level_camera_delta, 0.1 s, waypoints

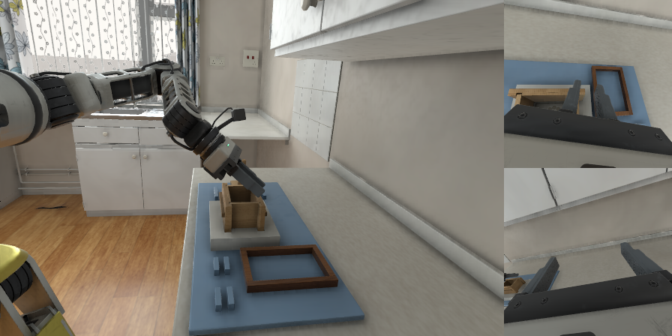R -147 -6 -82, 96 7 26, 26 3 -96, 110. L 24 224 563, 76 64 -5, -6 0 -100, 26. Base. Camera 370, 2 31 95, 100 -5 0

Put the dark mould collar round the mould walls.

R501500501 L531499482501536501505 B500500500
